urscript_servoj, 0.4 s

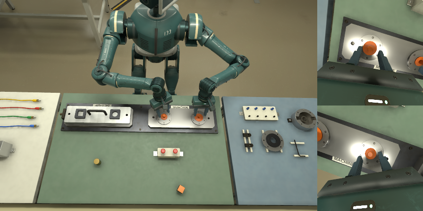R joints 84 12 -79 91 -109 86 46, 494 53 89, 29 18 -94, 53 -85 -1, 46. L joints 70 54 -61 110 -111 95 53, 493 258 88, 30 1 -95, 6 -100 0, 46. Torso joints 339. Base. Camera 928 2 1099, -43 2 -90, -1 100 3
servoj([1.4740, 0.2020, -1.3865, 1.5914, -1.9103, 1.4929, 0.8049]) # right
rq_move(149) # right
servoj([1.2262, 0.9503, -1.0631, 1.9268, -1.9348, 1.6614, 0.9236]) # left
rq_move(148) # left
set_torso([0.339])
set_base([0.000, 0.000, 0.0000])

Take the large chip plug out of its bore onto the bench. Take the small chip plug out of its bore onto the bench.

servoj([1.4464, 0.1898, -1.4089, 1.5598, -1.9378, 1.4587, 0.7922]) # right
rq_move(195) # right
servoj([1.1975, 0.9399, -1.0832, 1.9074, -1.9769, 1.6254, 0.9165]) # left
rq_move(196) # left
set_base([0.000, 0.000, 0.0001])
